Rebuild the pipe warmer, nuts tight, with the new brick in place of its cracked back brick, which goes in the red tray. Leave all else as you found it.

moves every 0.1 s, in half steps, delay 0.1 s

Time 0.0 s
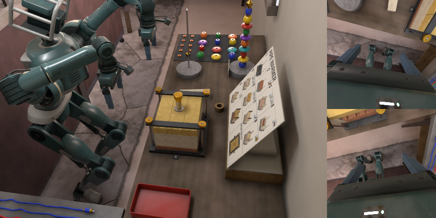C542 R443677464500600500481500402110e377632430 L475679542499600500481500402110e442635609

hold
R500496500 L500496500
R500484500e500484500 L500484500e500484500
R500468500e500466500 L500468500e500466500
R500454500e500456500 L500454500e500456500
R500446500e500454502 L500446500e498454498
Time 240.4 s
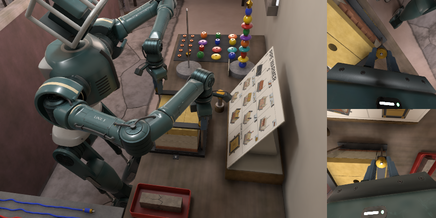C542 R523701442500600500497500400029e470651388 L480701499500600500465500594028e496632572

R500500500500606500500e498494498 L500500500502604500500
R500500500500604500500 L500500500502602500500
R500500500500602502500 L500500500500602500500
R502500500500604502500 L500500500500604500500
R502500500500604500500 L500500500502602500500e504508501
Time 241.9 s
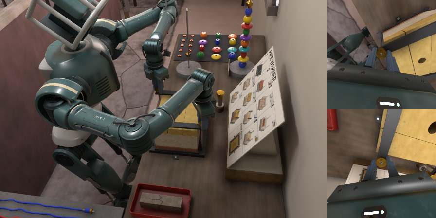C542 R523701442500600500483500599027e470649388 L480701499500600500555500417027e498642572

R502500500500604500500 L500500502502602500500
R500500500500604500500 L500500502502604500500
R500500500500604500500 L500500502502604500500
R500500500500604500500 L500500502502604500500
R502500500500604500500 L500500502502604498500e501506496
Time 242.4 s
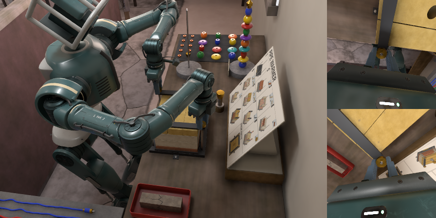C542 R523701442500600500572500569027e470649388 L480701499500600499463499407027e498645573

R502500500500600500500 L500500502502600498500
R502500502500576500500 L500500502502576498500
R500500500500492500500 L500500500500492500500
hold
hold
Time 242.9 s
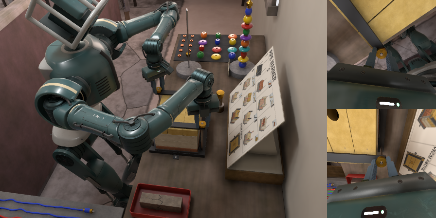C542 R522701442500600500599500516027e470648388 L480701499500600499417499444027e499647573

hold
hold
hold
R500500500500526500500
R500500500500554500500
R500500500500568500500
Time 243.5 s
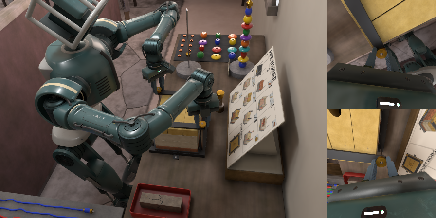C542 R522701442501600500599500510027e470648388 L480701499500600499421499439027e499646573

R500500502500564500500
R502500502500540500500
R502500500500516500500
hold
hold
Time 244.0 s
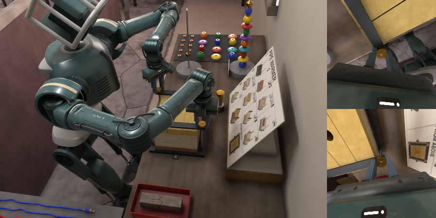C542 R522701442500600499597499474027e470648388 L480701499500600499421499439027e499646573

R502500500500502500511
hold
hold
hold
R500500500500494500500
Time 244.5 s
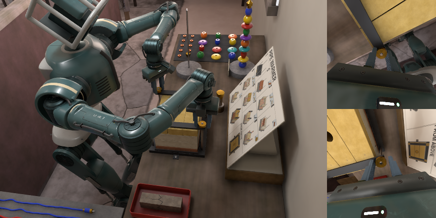C542 R523701442500600499596499473038e470648388 L480701499500600499421499439027e499646573

R500500500500458500500
R500500500500416500500
R500500500500396500500
R500500500500390500500
R500500500500390500500
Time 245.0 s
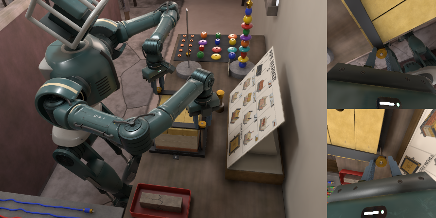C542 R523701442500600500594500535038e470649388 L480701499500600499421499439027e499646573

R500500500500390500500
R500502500500390500500
R500502500500390500500
R500500500500390500500
R500500500500394500500e500496500
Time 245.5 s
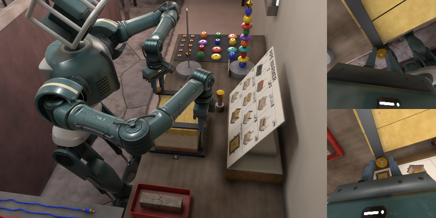C542 R523701442500600500517500598038e470650388 L480701499500600499421499439027e499646573

R500500500500432500500
R500500500500474500500
hold
R500500500500500500480
hold
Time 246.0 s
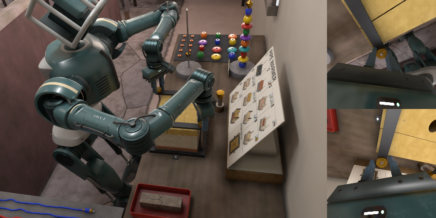C542 R523701442500600500476500597038e470650388 L480701499500600499421499439027e499646573

hold
hold
hold
hold
R500500498500540500500
R500500498500580500500
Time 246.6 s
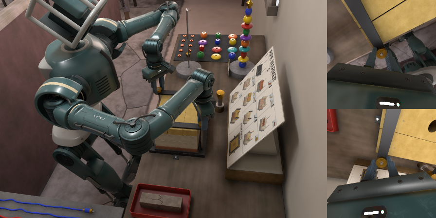C542 R522701442500600500479500598029e470650388 L480701499500600499421499439027e499646573

R500500498500594500500
R500500500500590500500
R500500500500476500500
hold
hold
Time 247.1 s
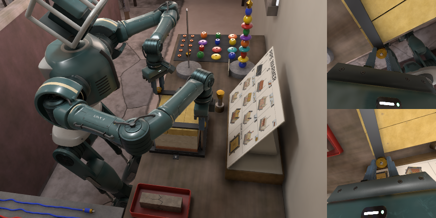C542 R522701442500600500513500599029e470650388 L480701499500600499421499439027e499646573

hold
hold
R500500500500544500500 L500500500500544500500
R500500500500580500500 L500500500500582500500
R500500500500560500500 L500500500500564498500
R500500500500522500500
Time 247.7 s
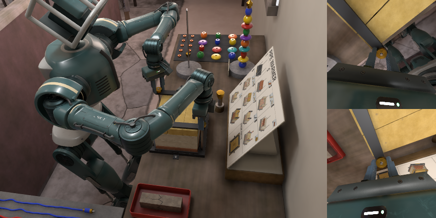C542 R522701442500600500540500592027e470650388 L480701499499600499407499464027e499647573

hold
hold
hold
R500500500500502500513 L500500500500504500513
hold
hold
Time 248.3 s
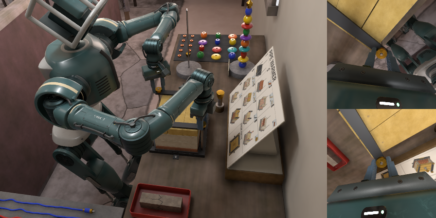C542 R522701442500600500548500588032e470650388 L480701499499600499404499473034e499648573

hold
R500496500 L500492500
R500484500 L500476500
R500472500500498500500 L502464500500494500500
R498466500500496500500 L510466498500478500500
